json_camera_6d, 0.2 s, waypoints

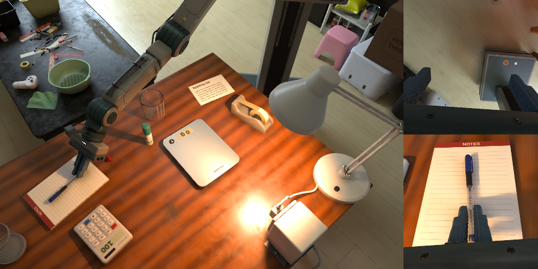R -383 118 962, -42 88 21, -81 -47 34, 8. L 715 -234 850, 0 57 82, -99 -10 7, 110. Camera 1641, 0 -57 -82
{"right": {"position": [-0.383, 0.118, 0.962], "rotation": [-0.398, 0.028, -0.917, -0.813, -0.474, 0.339], "gripper": 0.008}, "left": {"position": [0.715, -0.234, 0.850], "rotation": [-0.116, 0.815, -0.567, -0.993, -0.096, 0.065], "gripper": 0.110}}

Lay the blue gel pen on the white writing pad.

{"right": {"position": [-0.383, 0.118, 0.963], "rotation": [-0.400, 0.030, -0.916, -0.813, -0.474, 0.339], "gripper": 0.028}, "left": {"position": [0.714, -0.234, 0.849], "rotation": [-0.116, 0.815, -0.568, -0.993, -0.096, 0.065], "gripper": 0.110}}
